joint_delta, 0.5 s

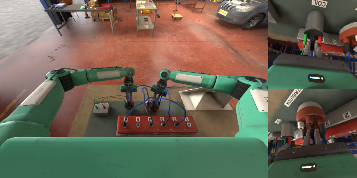R joints 73 43 -97 99 116 -79 -102, 446 -150 132, -56 32 -76, -48 -87 -1, 14. L joints 73 20 -95 87 112 -94 -112, 446 34 143, -65 -1 -76, 1 -100 0, 14. Torso joints 779. Base. Head 0 53. Camera 124 0 712, 61 0 -79, 0 -100 0

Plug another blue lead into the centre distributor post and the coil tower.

R502501502507496500508486 L502503502509497503508486 T497 B500500500
